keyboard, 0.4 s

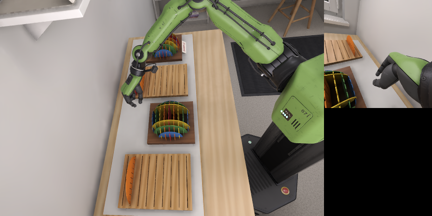R -218 705 478, 8 98 -20, -82 -5 -56, 4, tips 15 33 125, 15 61 126, 6 43 74, -10 41 66. Base. Camera 843, -13 84 53, 99 15 0

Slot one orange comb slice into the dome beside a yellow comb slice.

> a59 f3 w53 k5 e22 l2 x1
